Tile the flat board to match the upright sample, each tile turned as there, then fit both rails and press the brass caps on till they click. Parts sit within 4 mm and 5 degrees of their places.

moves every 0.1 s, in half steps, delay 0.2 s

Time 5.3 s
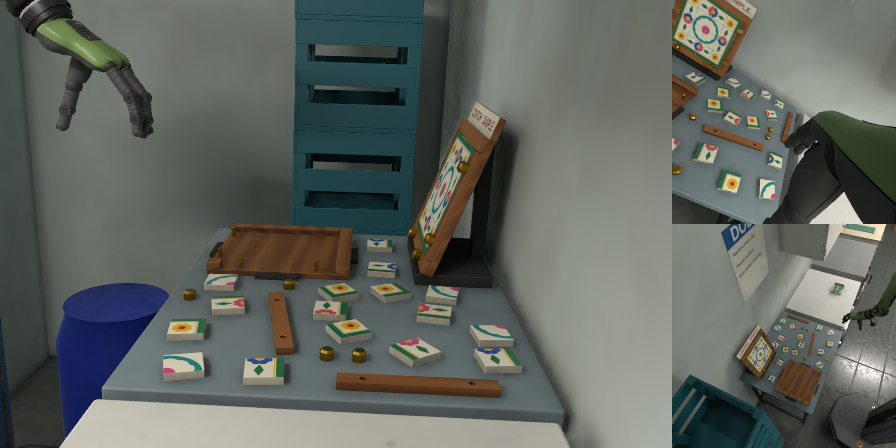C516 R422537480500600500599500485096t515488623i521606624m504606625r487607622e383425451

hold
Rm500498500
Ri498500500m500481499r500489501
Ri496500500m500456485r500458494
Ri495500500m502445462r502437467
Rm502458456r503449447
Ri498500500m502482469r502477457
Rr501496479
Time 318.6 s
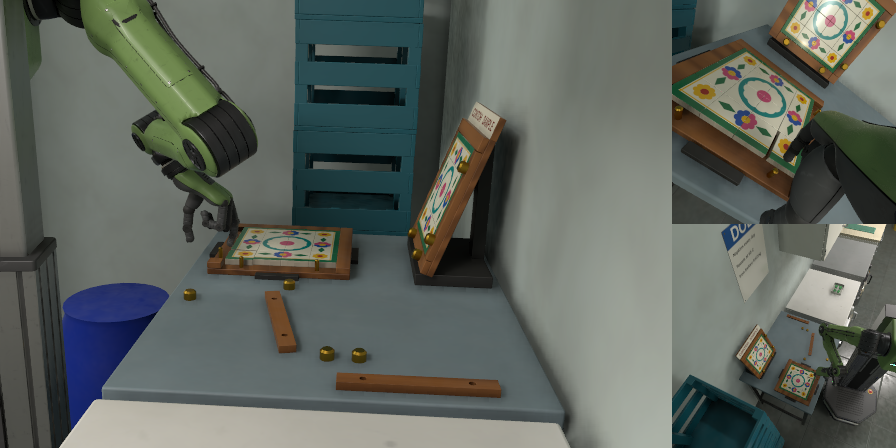C516 R443601558495600498600505494041t515508624i515585625m506543574r490540566e459542498

R501522488494504501500
R500528500496504502500
R499524504498502503500
R499516509499500502500
R500508514
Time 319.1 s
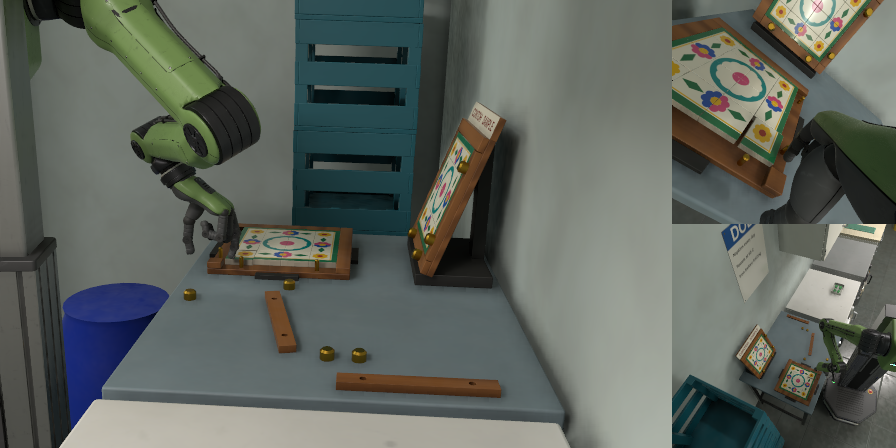C516 R445604550495600493599504490041t515508624i515585625m506543574r490540566e459539494

R500502514
R500500514
hold
R501498503
R500494493
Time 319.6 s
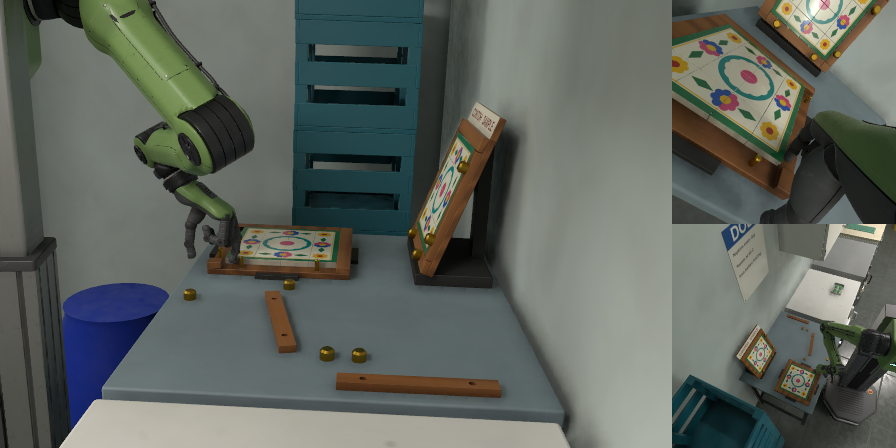C516 R445606553495600493599504490041t515508624i515585625m506543574r490540566e457542495

R500490486
R500484486501498498500
R499478490
R499476497504498498500
R499480502
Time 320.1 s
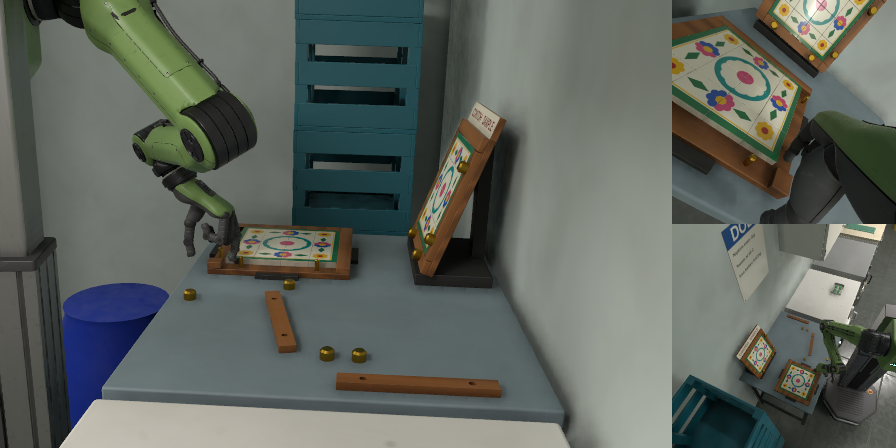C516 R445605551495600493599504491041t515508624i515585625m506543574r490540566e459540494

R499488502501498498500
hold
hold
hold
Rt500499500i500501500m500500501
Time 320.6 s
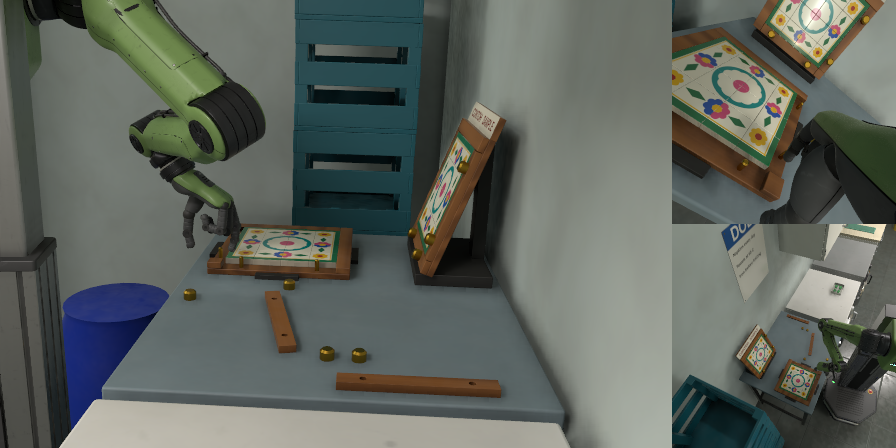C516 R445601551497600495600503492041t515508624i515585625m506543574r490540566e461537495

Rt500495501i502506501m499501512
Rt500488501i505511501m498514535
Rt500483500i506517499m499537547
Rt500485498i506512499m501557537
Ri504508498m502549516
Rm502529502
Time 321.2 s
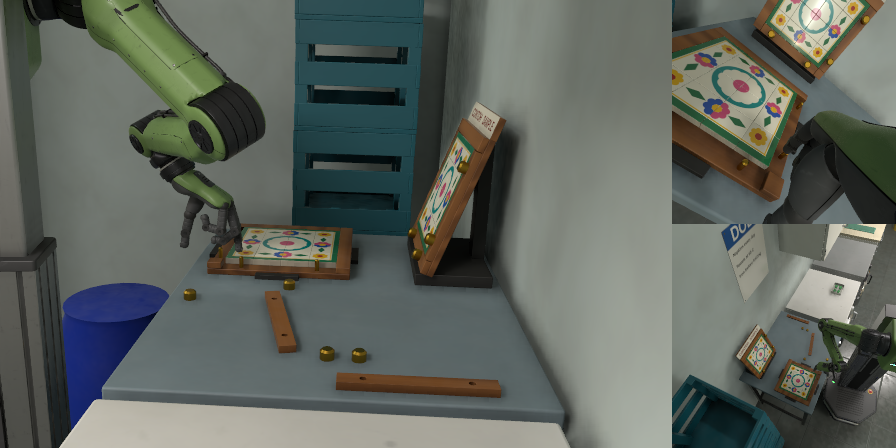C516 R445601551497600495600503492074t515494625i520601626m504566618r490540566e461537495

hold
hold
B500500498
B500500492
B500500482
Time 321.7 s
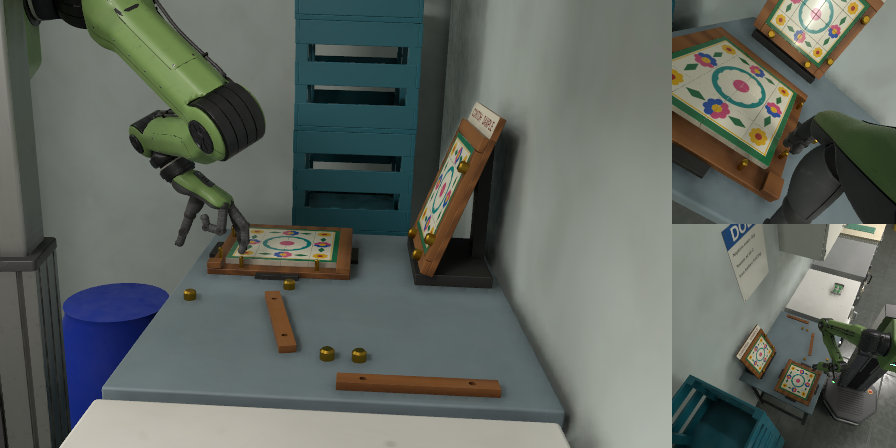C516 R445601551497600495600503492096t515488623i523605624m507606625r490540566e461537495

B500500471
B500500462
B500500454
B500500446
R501500498 B500500438
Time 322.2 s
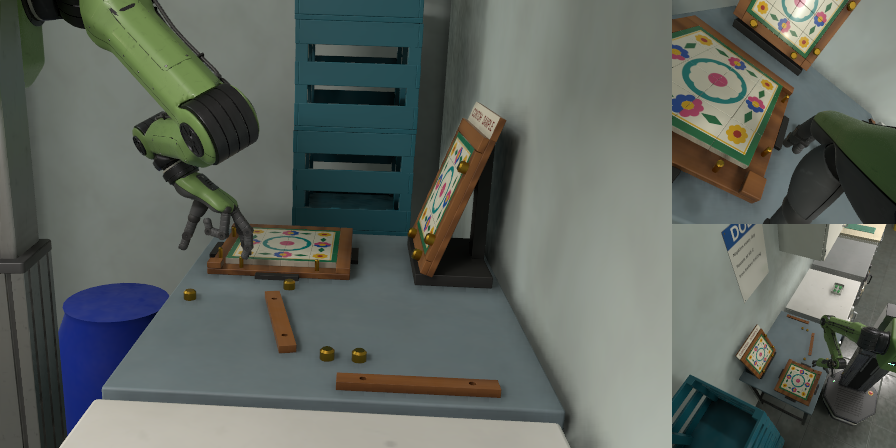C516 R448601543496600495599503483096t515488623i523605624m507606625r490540566e460537488

B500500431
B500500425
R498498499 B500500421
R498498499 B500500417
B500500415
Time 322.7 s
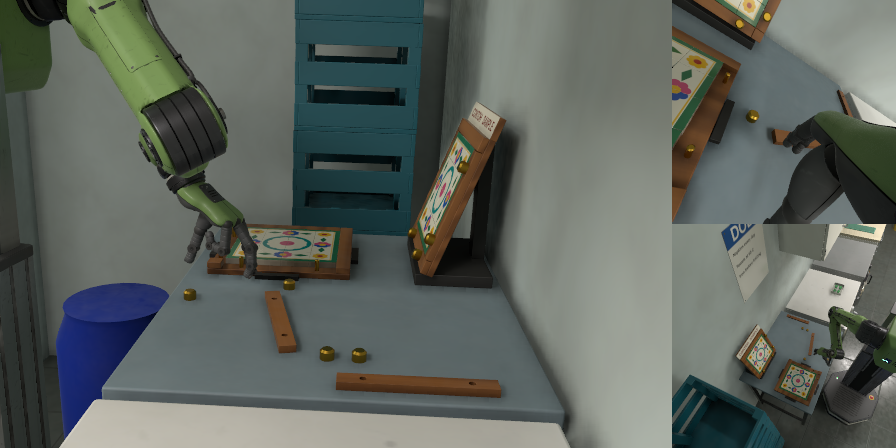C516 R453601521495600496592503461096t515488623i523605624m507606625r490540566e452537466

B500500413
B500500413
R500500500 B500500413
B500500415
B500500418
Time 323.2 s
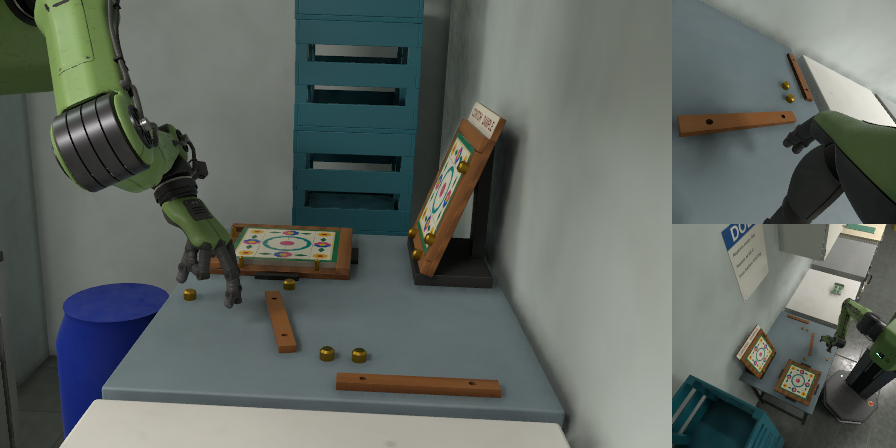C516 R452600493494600498576503435096t515488623i523605624m507606625r490540566e435537441

B500500423
B500500428
B500500434
B500500441
B500500449
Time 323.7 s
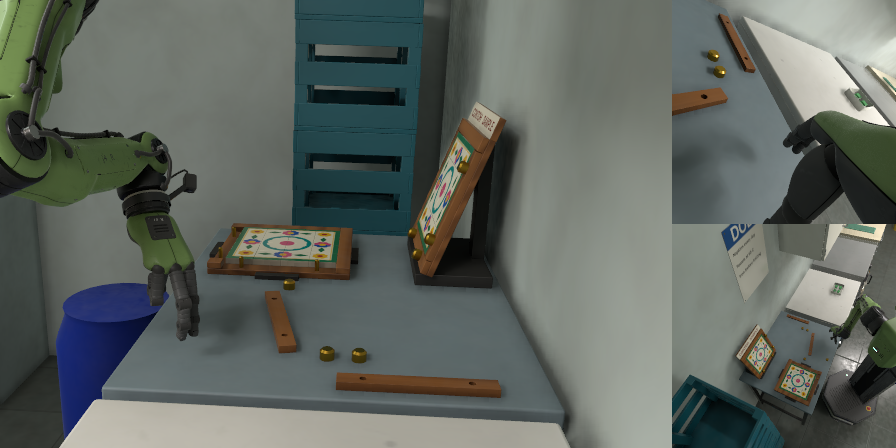C516 R444601468494600499555503417096t515488623i523605624m507606625r490540566e413537422

B500500458
R501500502 B500500467
B500500477
B500500486
R501500502
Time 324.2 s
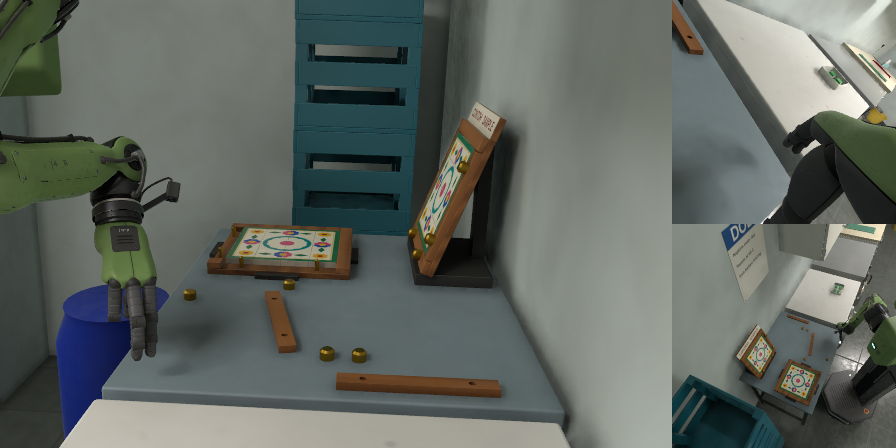C516 R436601456494600500542503409096t515488623i523605624m507606625r490540566e397537415

hold
hold
hold
R525498496501502490500t500506501i500490501m500493500 B500500500
R553498489500506479500t500511501i500485501m500488500
R581498486500508470500t500515501i500486500m500488500
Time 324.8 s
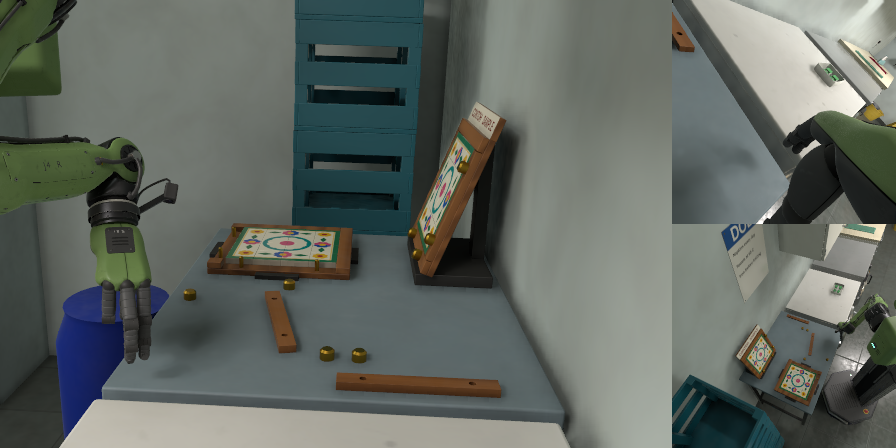C516 R436601454494600500540503408096t515488623i523605624m507606625r490540566e394537414

R596498484503508467500t500513500i500489500m500488500
R605498484501508468500t500512500i500488500m500488500
R607498488500510470500t500513500i500487500m500488500
R608496494498512476500t500513500i500488500m500488500
R610496497498514479500t500511500i500495500m500488500
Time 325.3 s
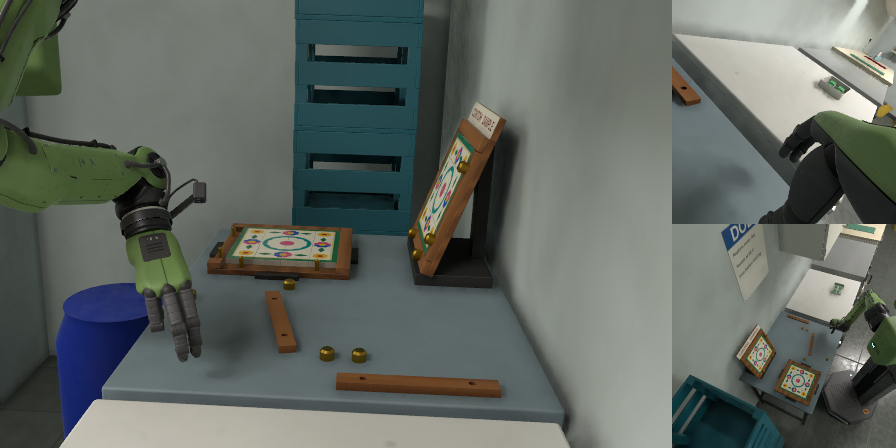C516 R456600451517599501534495406065t515506624i523585625m507588625r490540566e408533412

R612496501497514486500t500503500i500496500m500495500
R611498504495516491500t500502500m500496500
R612498505496516497500t500499500i500499500m500499500
R613496507497516504500t500506499i500497499m500496499r500500499
R614496504499518507500t500502500i500499500m500499500r499500500
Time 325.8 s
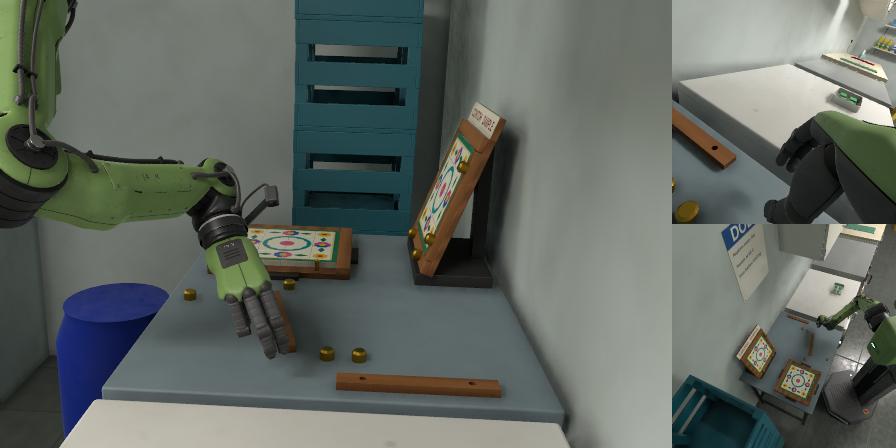C516 R485600451532595496521489403040t515519624i523573625m507574625r490540566e419543421

R613498503502518512500t500506499i500497500m500497499r500500499
R615498499504518516500t500499500i500502500m500501500r500500501
R613498494508518519500i500501500
R600498491510516519500
R578500489510514519500
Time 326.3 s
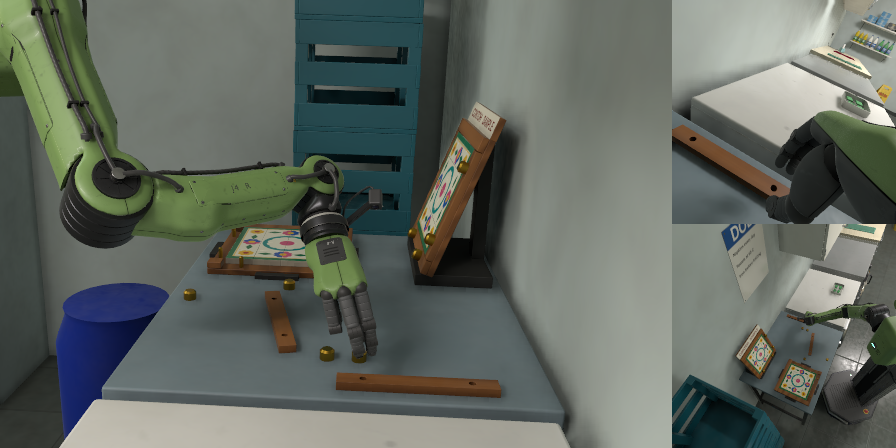C516 R514600451523597492506490401033t515523624i523571625m506571625r490540566e438553442

R544500492508508511500
hold
hold
hold
hold
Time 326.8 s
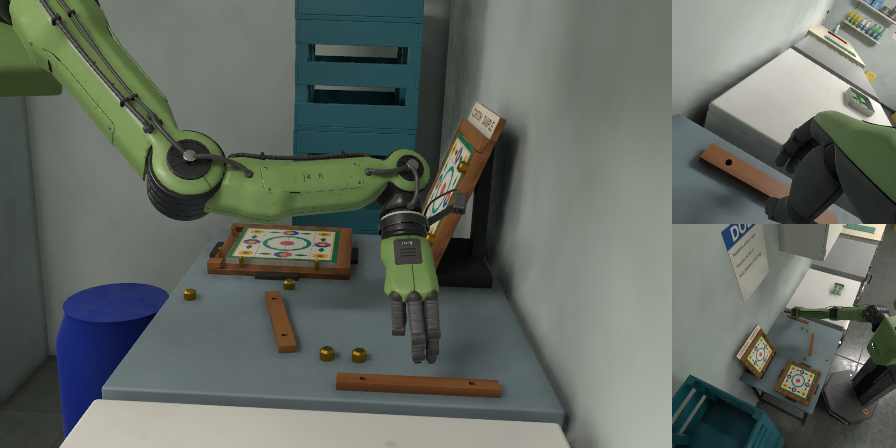C516 R530600450510599497497498400036t515521624i523572625m507572625r490540566e454549457

hold
R498516492
R495532482501502502500
R493542483
R498540492503500501500
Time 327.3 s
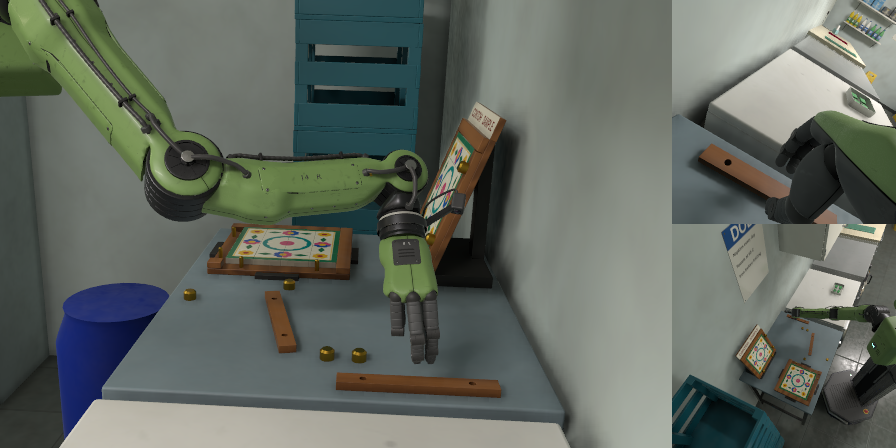C516 R530601449510599497497497400036t515521624i523572625m507572625r490540566e454549456

R499534498
R500524500502500499500
hold
hold
R500500500
